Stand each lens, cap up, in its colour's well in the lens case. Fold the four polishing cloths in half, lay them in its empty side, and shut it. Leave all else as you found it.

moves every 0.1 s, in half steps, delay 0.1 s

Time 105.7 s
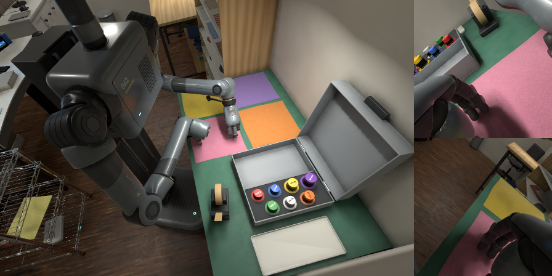C553 R462703399500600500479500598050t517514624i527580625m506580625r487540566e430647298 L502703406500600500479500598050t517486623i527420625m506420624r487460567e416650454

L500504500
hold
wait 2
R500502500 L500502500
R500504500
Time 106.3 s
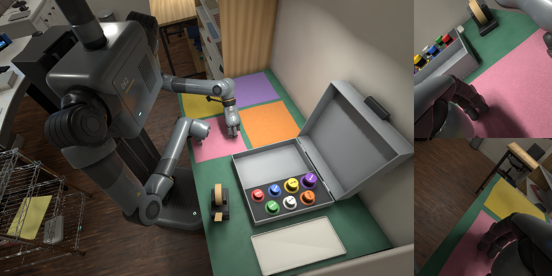C553 R462703399500600500479500598050t517514624i527580625m506580625r487540566e430647298 L502703406500600500479500598050t517486623i527420625m506420624r487460567e415650454

L500502500
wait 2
R502504499 L500504500
R502506499 L500506500
Li500499499
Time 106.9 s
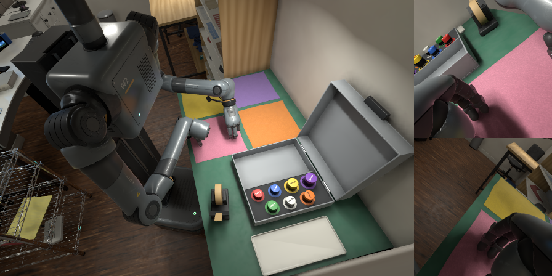C553 R462704399500600500479500598050t517513624i527580625m506580624r487540566e430647298 L502704406500600500479500598049t517486623i527420625m506420624r487460567e416650454

Ri500501500
Rm500501500
Li500499500
Rt500502500i500498500m500498500 Lt500497501i500502501m500502501
Rt500507499i500497500m500497500 Lt500492500i500503501m500503500r500500499
Rt501515498i499493499m500493499r500500497 Lt501483498i499507500m500507499r500500497
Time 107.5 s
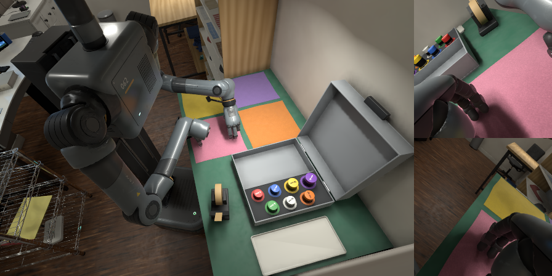C553 R462704399500600500479500598050t517514624i527580625m506580624r487540566e431647298 L502704406500600500479500598050t517486624i527420624m506420624r487460567e416650454

Rt502522496i499490499m500490498 Lt501477496i499511499m500510498
Rt501517497i499490499r500500497 Lt501482496r500500497
R501504497t501512498i499489499m500493499r500500497 Lt500491498i499511498m500506499r500500497
Rt499487503i500500501m500504502r500500503 Lt499515503i500501500m500495502r500500502
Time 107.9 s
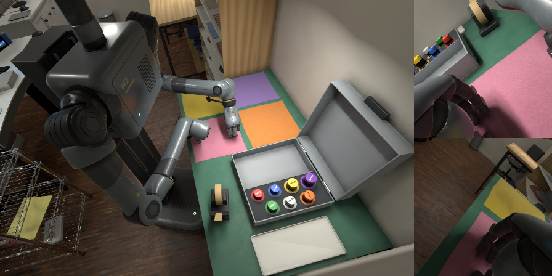C553 R462704400500600500479500598022t518533620i526574624m506570623r487541563e431647298 L502704406500600499479501598021t518466620i526425625m506430623r487460564e416650454

Lm500494502
Ri500504501 Li500497501
Rt499492500i500505500 L499504503t500508501i500497501
Rt499493500m500502500 Lt499508501r500500501
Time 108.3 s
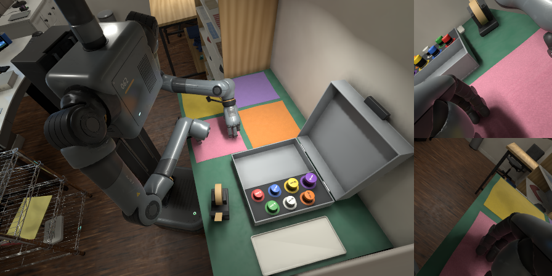C553 R462704399500600500479500598033t517524623i526572625m506574624r487540566e430647298 L502704406500600500479500598034t517477623i526427624m506426624r487460566e416650454

R501500502500500500500t499493500i500505500 L502500499500500500500t499506500i500497500
Rt500494501 Lt499506500i500496500m500498500
Rt500497501 Lt500503500m500499500
Rt500501500i500500501 Lt500499500
